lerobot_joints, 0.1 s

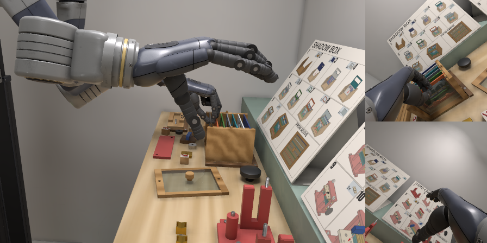R joints -4 34 73 96 48 -87 -75, 527 -404 293, 70 13 -71, 70 12 71, 96, tips 15 -12 123, 21 106 124, 4 106 125, -13 107 122, -28 104 102. L joints 4 1 -24 94 -24 -42 28, 524 96 111, 34 0 -94, -94 3 -34, 0, tips 15 -39 124, 24 -53 126, 6 -53 125, -11 -43 56, -22 -42 51. Torso joints 721. Base. Camera 484 -836 406, -4 95 -31, 100 6 3
{"right_j1.pos": -4.4, "right_j2.pos": 33.7, "right_j3.pos": 72.9, "right_j4.pos": 96.1, "right_j5.pos": 47.9, "right_j6.pos": -86.9, "right_j7.pos": -74.8, "right_grip.pos": 100, "right_thumb_x.pos": 15.0, "right_thumb_y.pos": -12.1, "right_thumb_z.pos": 123.1, "right_index_x.pos": 21.1, "right_index_y.pos": 105.7, "right_index_z.pos": 124.2, "right_middle_x.pos": 4.0, "right_middle_y.pos": 106.3, "right_middle_z.pos": 125.3, "right_ring_x.pos": -12.5, "right_ring_y.pos": 106.7, "right_ring_z.pos": 121.6, "right_little_x.pos": -28.1, "right_little_y.pos": 104.4, "right_little_z.pos": 102.2, "left_j1.pos": 4.3, "left_j2.pos": 0.9, "left_j3.pos": -24.5, "left_j4.pos": 94.1, "left_j5.pos": -24.1, "left_j6.pos": -41.8, "left_j7.pos": 28.5, "left_grip.pos": 0, "left_thumb_x.pos": 15.0, "left_thumb_y.pos": -39.1, "left_thumb_z.pos": 123.8, "left_index_x.pos": 24.5, "left_index_y.pos": -53.2, "left_index_z.pos": 125.5, "left_middle_x.pos": 5.8, "left_middle_y.pos": -52.5, "left_middle_z.pos": 125.3, "left_ring_x.pos": -10.5, "left_ring_y.pos": -42.7, "left_ring_z.pos": 55.9, "left_little_x.pos": -22.0, "left_little_y.pos": -41.6, "left_little_z.pos": 50.9, "t1.pos": 721.1, "forward.pos": 0.0, "left.pos": 0.0, "turn_left.pos": 0.0}

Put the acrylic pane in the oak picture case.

{"right_j1.pos": -4.4, "right_j2.pos": 33.7, "right_j3.pos": 72.9, "right_j4.pos": 96.1, "right_j5.pos": 47.9, "right_j6.pos": -86.9, "right_j7.pos": -74.8, "right_grip.pos": 100, "right_thumb_x.pos": 14.9, "right_thumb_y.pos": -12.0, "right_thumb_z.pos": 123.1, "right_index_x.pos": 21.1, "right_index_y.pos": 105.6, "right_index_z.pos": 124.3, "right_middle_x.pos": 3.9, "right_middle_y.pos": 106.3, "right_middle_z.pos": 125.3, "right_ring_x.pos": -12.6, "right_ring_y.pos": 106.7, "right_ring_z.pos": 121.6, "right_little_x.pos": -28.2, "right_little_y.pos": 104.3, "right_little_z.pos": 102.2, "left_j1.pos": 4.4, "left_j2.pos": -1.0, "left_j3.pos": -24.3, "left_j4.pos": 94.1, "left_j5.pos": -27.2, "left_j6.pos": -37.9, "left_j7.pos": 30.7, "left_grip.pos": 0, "left_thumb_x.pos": 15.0, "left_thumb_y.pos": -37.6, "left_thumb_z.pos": 123.8, "left_index_x.pos": 24.5, "left_index_y.pos": -53.3, "left_index_z.pos": 125.6, "left_middle_x.pos": 5.8, "left_middle_y.pos": -52.6, "left_middle_z.pos": 125.3, "left_ring_x.pos": -10.8, "left_ring_y.pos": -43.0, "left_ring_z.pos": 55.6, "left_little_x.pos": -21.5, "left_little_y.pos": -41.6, "left_little_z.pos": 50.9, "t1.pos": 721.2, "forward.pos": -0.1, "left.pos": 0.0, "turn_left.pos": 0.0}
